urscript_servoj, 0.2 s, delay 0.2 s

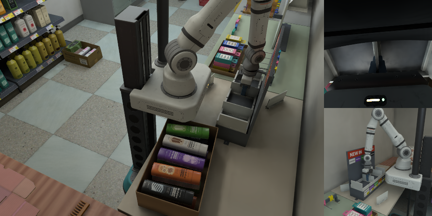R joints -35 32 139 0 9 38, 341 195 112, 0 0 -100, -5 -100 0, 4. Torso joints 607. Base. Camera 315 -823 937, -27 65 -71, 93 37 -1
servoj([-0.6065, 0.5660, 2.4184, -0.0043, 0.1563, 0.6612])
rq_move(246)
set_torso([0.607])
set_base([0.000, 0.000, 0.0000])

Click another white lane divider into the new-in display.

servoj([-0.6065, 0.5630, 2.4191, -0.0045, 0.1584, 0.6614])
rq_move(221)
set_torso([0.608])
set_base([0.000, 0.000, -0.0001])
